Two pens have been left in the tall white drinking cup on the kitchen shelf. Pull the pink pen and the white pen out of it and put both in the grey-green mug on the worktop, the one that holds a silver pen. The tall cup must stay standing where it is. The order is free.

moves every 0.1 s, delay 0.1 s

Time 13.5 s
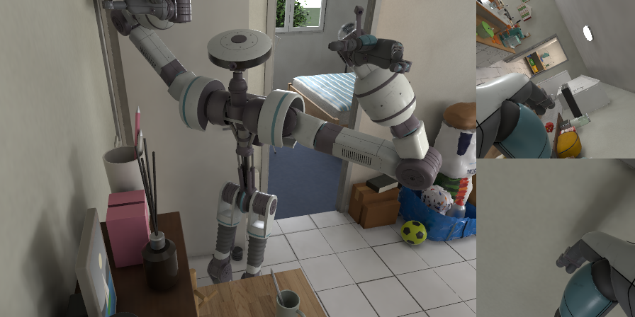C528 R427520525510490401401498490119t521486652i530630654m506630655e381550666 L571540451437489423424492564119t521513652i530370654m506370654e646641500

hold
Li499500500m500502500
Li497500500m500524498
Li494500500m500554482
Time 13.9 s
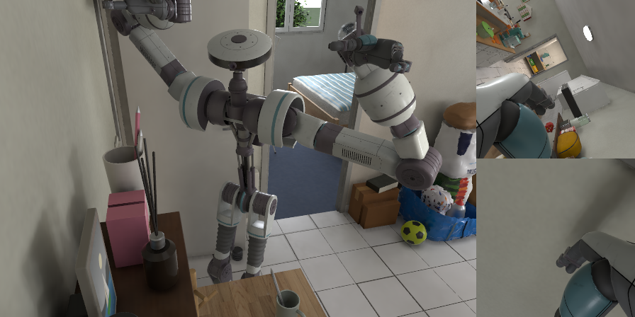C528 R427520525510490401401498490119t521486652i530630654m506630655e381550666 L571540451437489423424492564119t521514652i529370654m506372654e646641500

Li493500499m502565454
Lm503546449
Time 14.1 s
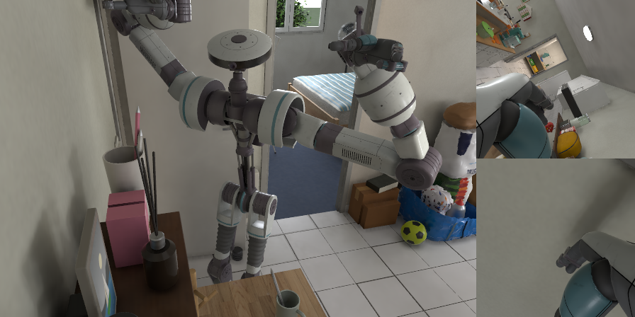C528 R427520525510490401401498490119t521486652i530630654m506630655e381550666 L571540451437489423424492564101t521514652i525371653m506414643e646641500

Lm502519465
hold
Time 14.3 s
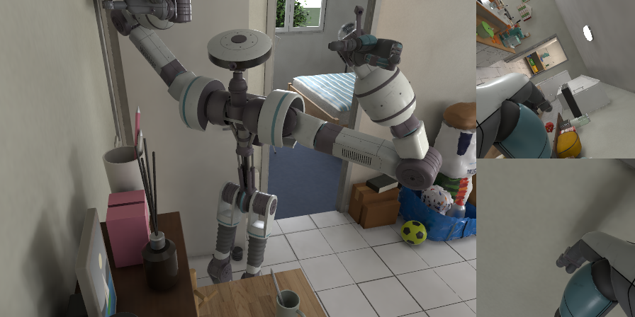C528 R427520525510489401401498490119t521486652i530630654m506630655e381550666 L571540451437489423424492564084t521514652i522374654m508443605e646641500

Lm500502492
Li499501500m500500494
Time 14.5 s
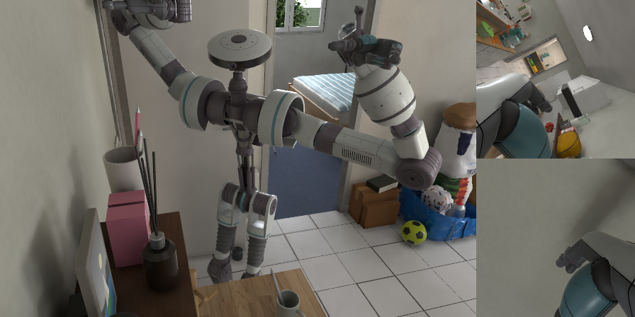C528 R427520525510489401401498490119t521486652i530630654m506630655e381550666 L571540451437489423424492564083t521514652i522374654m508445598e646641500

L495500498500501499500t500497501i500504501
L488501494501502496500t500493501i500506500
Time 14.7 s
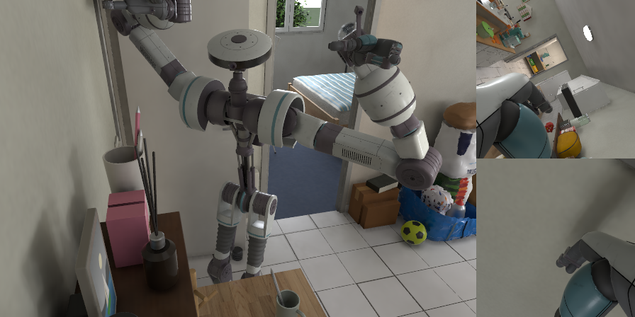C528 R427520525510490401401498490119t521486652i530630654m506630655e381550666 L571540451437489423424492564082t521514652i522376654m508446594e646641500

L476502489502504493500t500490501i500507499
L465503484503506490500t500490501i500507499
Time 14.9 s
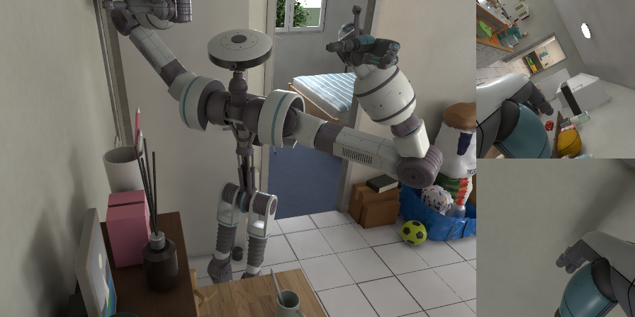C528 R427520525510490401401498490119t521486652i530630654m506630655e381550666 L568541449435492424425494565074t522508653i522382656m508445593e646639500

L456503480503507488500t500490500i500508499
L452503477504508486500t500490500i500509500
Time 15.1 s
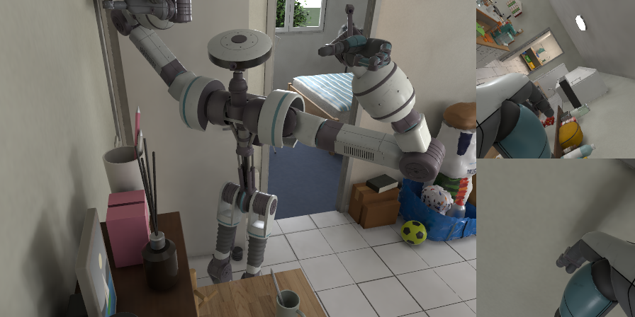C528 R427520525510490401401498490119t521486652i530630654m506630655e381550666 L560542446431499427427498569065t522502654i522387655m508445593e648634502

L450503477504509485500t500490500i500510500
L450503477504509485500t500490500i500510500
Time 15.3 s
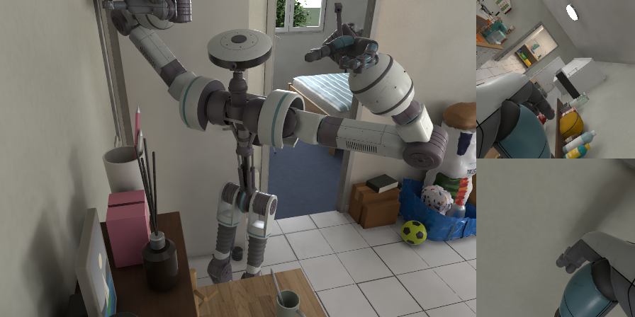C528 R427520525510490401401498490119t521486652i530630654m506630655e381550666 L550543441428508431431503572055t522495653i522393655m508445593e649625505

L450503477504509485500t500490500i500511500
L450503477504509486500t500490500i500511500e490438511
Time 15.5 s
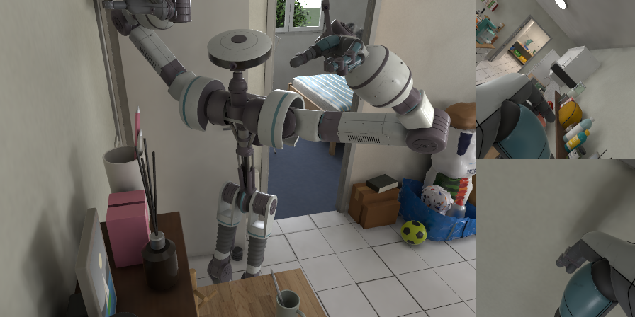C528 R427520525510490401400498490119t521486652i530630654m506630655e381550666 L539544436425518436436508577046t522489654i522400655m508445593e650613508

L450503476504509486500t500490500i501511500e484440507
L449504476504509486500t500490500i501511500e478441504
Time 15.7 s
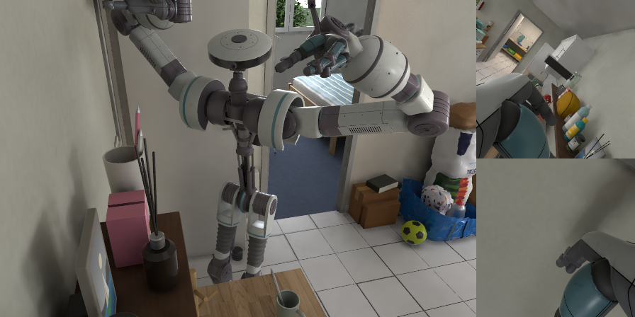C528 R427520525510489401400498490119t521486652i530630654m506630655e381550666 L529545432424528441442512581036t522483654i522407655m508445593e648600511

L449504476503508485500t500490500i501511500e472441501
L449502476503508485500t500490500i500505500
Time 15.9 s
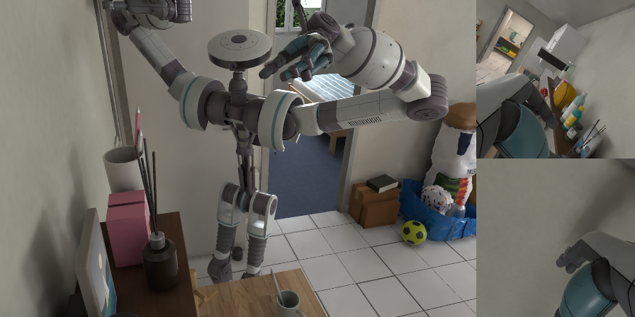C528 R427520525510490401400498490119t521486652i530630654m506630655e381550666 L521546428424535446447514583029t522478654i523412655m508445593e644588512

L448502476503509486500t500490500i500504500
L448504476504509486500t500497499i500505499
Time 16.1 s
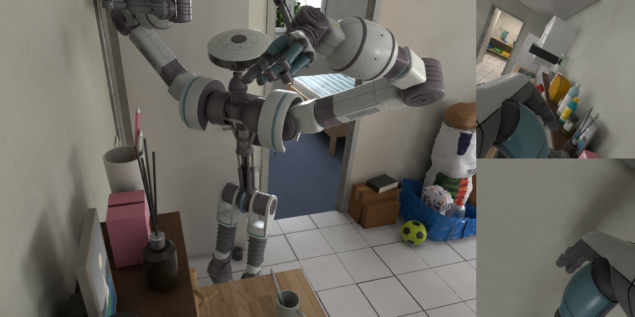C528 R427520525510489401400498490119t521486652i530630654m506630655e381550666 L508547422426547452455518587018t522471654i523418655m508445593e638576512

L449503476504509486500t501489497i502515497m500500497
L448502475504508486500t500498500i500500501m500501500
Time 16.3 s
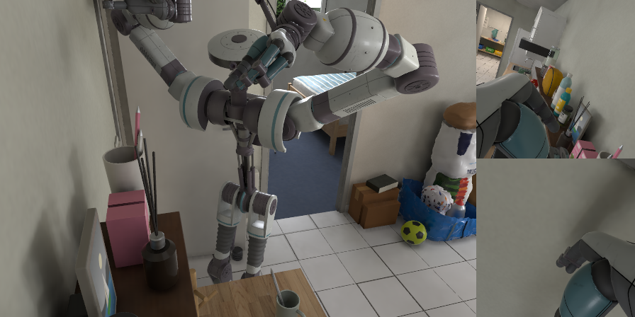C528 R427520525510489401400498490119t521486652i530630654m506630655e381550666 L498549418428556458462519591013t522467653i523421654m508445593e629565510

L450503475503508486500t500497500i500501500
L452503477503508487500t500489498i501507498m500500498e449474482
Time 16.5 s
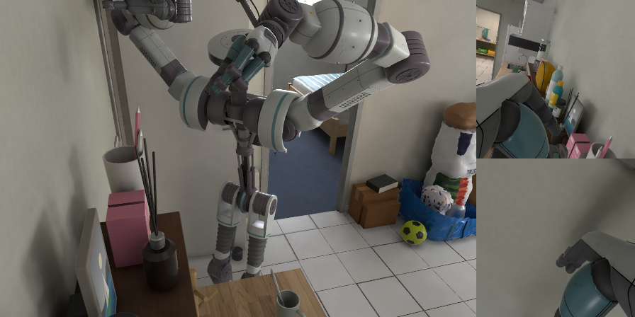C528 R427520525510490401400498490119t521486652i530630654m506630655e381550666 L488550413432564464470519593008t522463652i524425654m508446592e619557508

L461502482502506490500t499501500i499496500m500499501e457483483
L472501487502504493500
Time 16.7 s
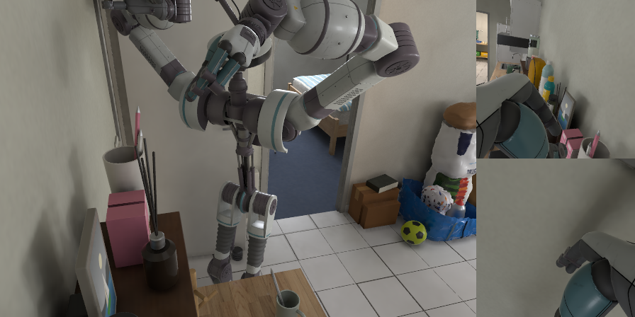C528 R427520525510490401400498490119t521486652i530630654m506630655e381550666 L478551409436571470477519595000t522458652i525429653m508446591e609551505

L485500493500503496500m500500502
hold
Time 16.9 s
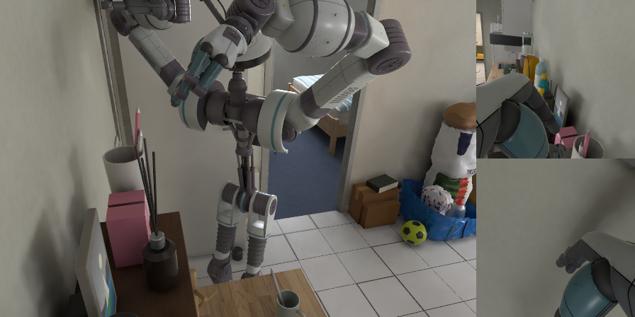C528 R426520524510490401400498490119t521486652i530630654m506630655e381550666 L473551407439574472480519596009t521463652i523421654m508445593e601548502

L501500500
hold
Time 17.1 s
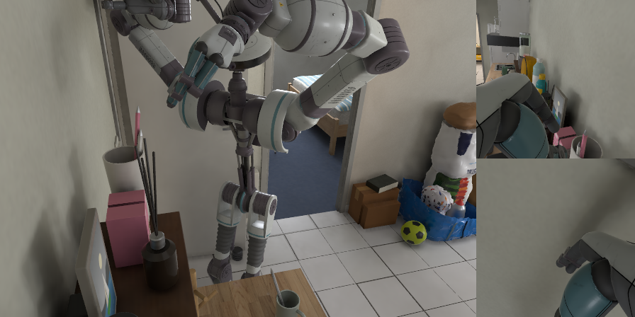C528 R427520525510489401401498490119t521486652i530630654m506630655e381550666 L472551407439575473481520596011t521464653i523420655m508445593e600548501

hold
hold
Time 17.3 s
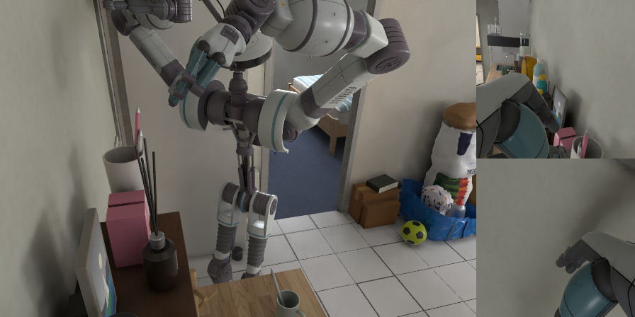C528 R427520525510489401401498490119t521486652i530630654m506630655e381550666 L473551407439574472481520596011t521465653i523420655m508445593e600548501

hold
L499500499
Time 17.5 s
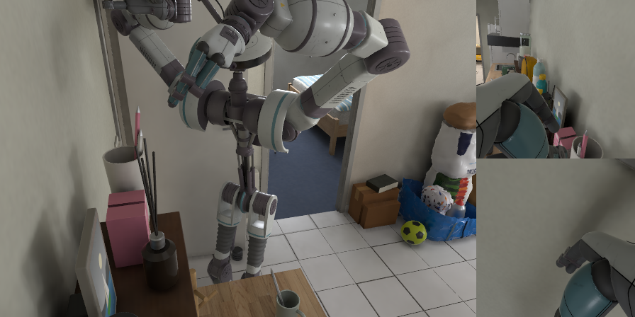C528 R427520525510490401401498490119t521486652i530630654m506630655e381550666 L473551407439574472481520596011t521465653i523420655m508445593e600548501

hold
hold
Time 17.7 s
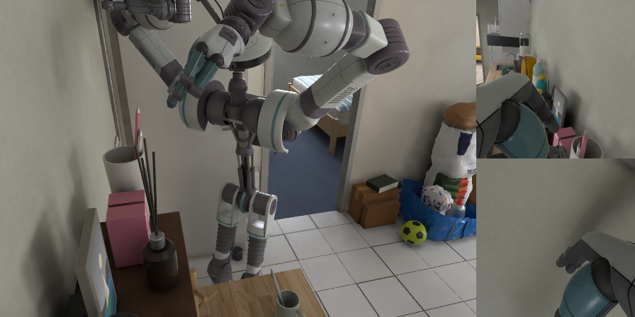C528 R427520525510490401401498490119t521486652i530630654m506630655e381550666 L472552406439574472481520596011t521465653i523420655m508445593e600548501

hold
hold
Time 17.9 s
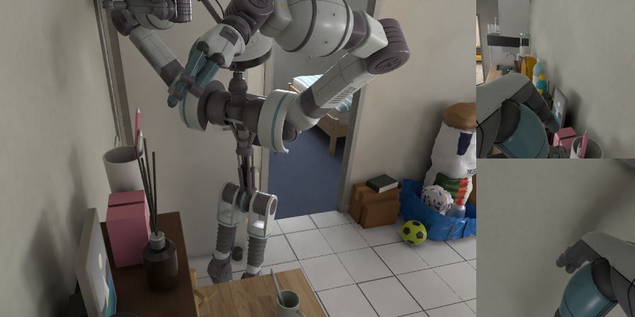C528 R427520525510489401401498490119t521486652i530630654m506630655e381550666 L473551406439574472481520596011t521465653i523420655m508445593e600548501

hold
L493502496502500499500
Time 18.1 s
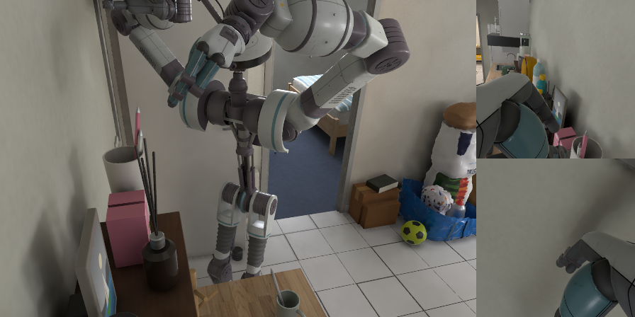C528 R427520525510489401401498490119t521486652i530630654m506630655e381550666 L473551406439574472481520596011t521465653i523420655m508445593e600548501

L487504492504499499500
L479507489506499499500e476498487
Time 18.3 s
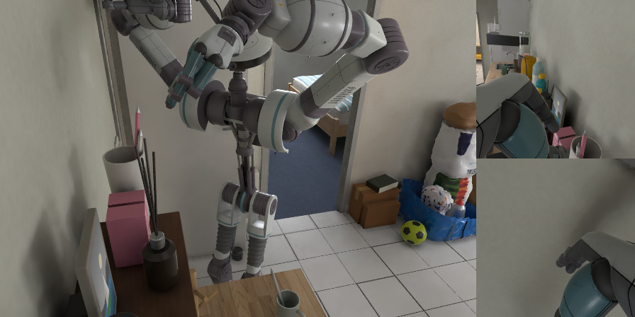C528 R427520525510489401401498490119t521486652i530630654m506630655e381550666 L471552405439575474481519596011t521465653i523420655m508445593e599548501

L475509487506499499500e476506479
L475511488505500499500e476506480
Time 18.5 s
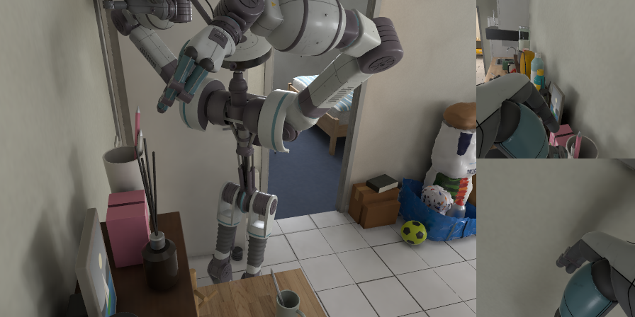C528 R427520525510489401401498490119t521486652i530630654m506630655e381550666 L467553404440576477480514597011t521465653i523420655m508445593e594547498

L479512490503500499500e479502487
L484511494e487503491
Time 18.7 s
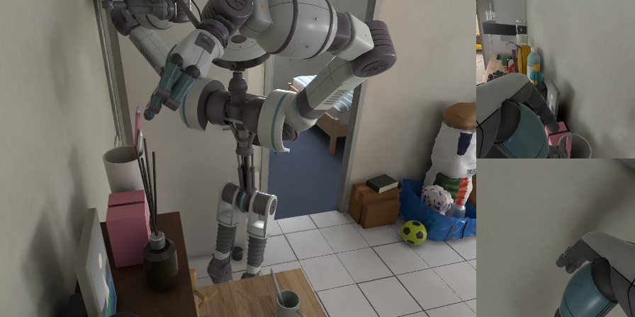C528 R427520525510490401401498490119t521486652i530630654m506630655e381550666 L462556401441578479480511597011t521465653i523420655m508445593e589548494

L488505497e493505492
L494503500
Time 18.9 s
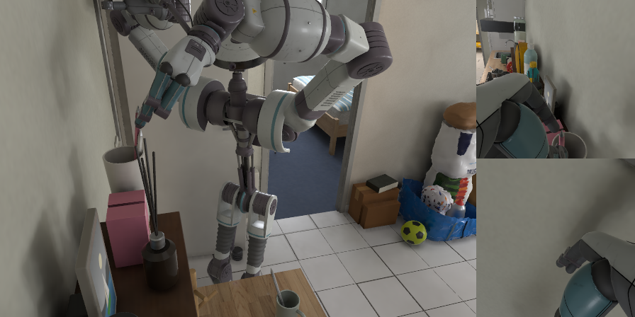C528 R427520524510490401401498490119t521486652i530630654m506630655e381550666 L459558400441578480480511597011t521465653i523420655m508445593e585549492

hold
L500501500
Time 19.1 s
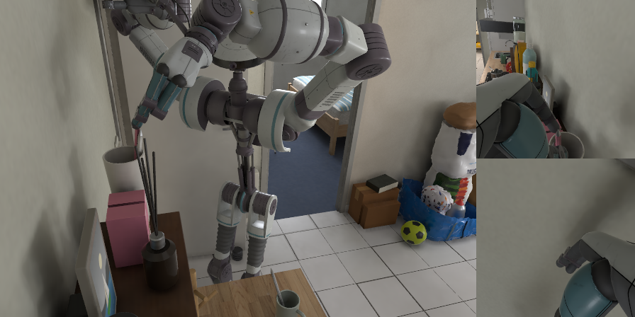C528 R427520525510489401401498490119t521486652i530630654m506630655e381550666 L457559400441578479480511597011t521465653i523420655m508445593e584549491

hold
hold
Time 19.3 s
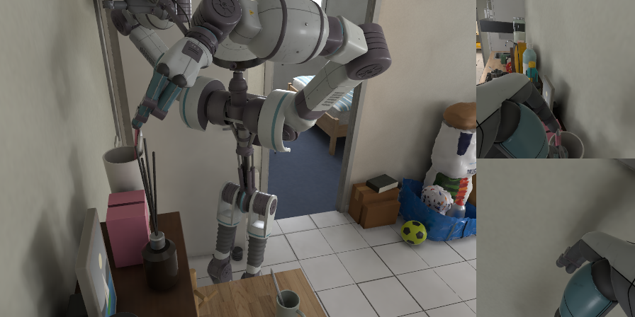C528 R427520525510489401401498490119t521486652i530630654m506630655e381550666 L457559400441578479480511597011t521465653i523420655m508445593e584549491

hold
hold
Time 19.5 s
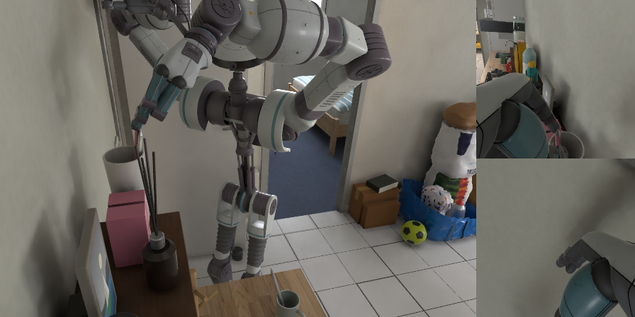C528 R427520524510490401401498490119t521486652i530630654m506630655e381550666 L457559400441578479480511597011t521465653i523420655m508445593e584549490

L502498502
hold
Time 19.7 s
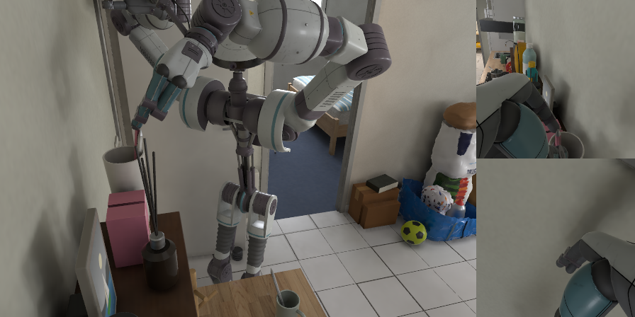C528 R427520525510490401401498490119t521486652i530630654m506630655e381550666 L457559400441578479480511597011t521465653i523420655m508445593e584549490

hold
hold
